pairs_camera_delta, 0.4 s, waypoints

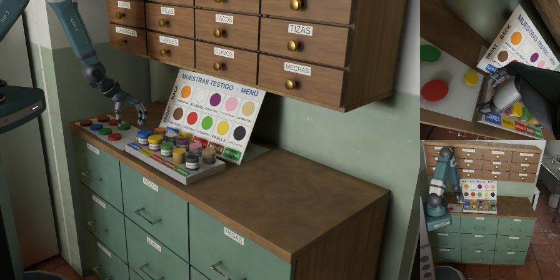R -290 -62 1633, 1 93 37, 88 -18 43, 58, tips 15 10 124, 21 83 125, 4 83 126. Base. Camera 1500, 0 -92 -38

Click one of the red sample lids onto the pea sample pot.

position x=-75 y=+21 z=+77 rotation rx=+0.8 ry=-10.4 rz=-3.6 grip=-1 thumb thumb_x=+0 thumb_y=+1 thumb_z=+0 index index_x=+0 index_y=+0 index_z=+1 middle middle_x=+0 middle_y=+0 middle_z=+0 | base forward=+0 left=+0 turn_left=+0.0
